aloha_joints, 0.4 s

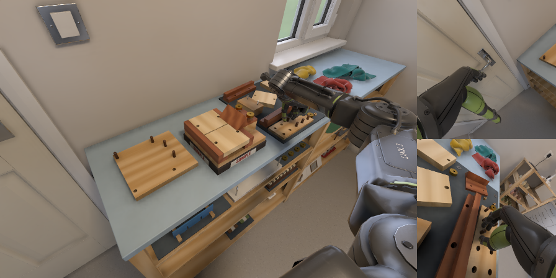R joints 77 62 -82 63 45 -86 95, 510 -619 40, -1 -6 -100, 0 -100 6, 20, tips 15 30 124, 24 64 125, 6 64 125, -10 40 66, -21 39 60. L joints 109 64 -72 102 83 -93 36, 480 327 318, 0 0 -100, -100 0 0, 96, tips 15 12 123, 21 -106 124, 4 -106 125, -13 -107 122, -28 -104 102. Torso joints 340. Base. Camera 96 -38 513, 65 -33 -69, -45 -89 0
[1.897, 1.126, -1.250, 1.777, 1.443, -1.629, 0.625, 1.00, 0.015, 0.012, 0.123, 0.021, -0.106, 0.124, 0.004, -0.106, 0.125, -0.013, -0.107, 0.122, -0.028, -0.104, 0.102, 1.336, 1.079, -1.426, 1.108, 0.788, -1.508, 1.651, 0.20, 0.015, 0.030, 0.124, 0.024, 0.064, 0.125, 0.006, 0.064, 0.125, -0.010, 0.040, 0.066, -0.021, 0.039, 0.060, 0.340, 0.000, 0.000, 0.000]

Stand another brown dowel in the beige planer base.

[1.897, 1.126, -1.250, 1.777, 1.443, -1.629, 0.625, 1.00, 0.015, 0.012, 0.123, 0.021, -0.106, 0.124, 0.004, -0.106, 0.125, -0.013, -0.107, 0.122, -0.028, -0.104, 0.102, 1.338, 1.079, -1.425, 1.109, 0.788, -1.511, 1.651, 0.10, 0.015, 0.035, 0.124, 0.024, 0.059, 0.125, 0.006, 0.059, 0.125, -0.010, 0.040, 0.066, -0.021, 0.039, 0.060, 0.340, 0.000, 0.000, 0.000]
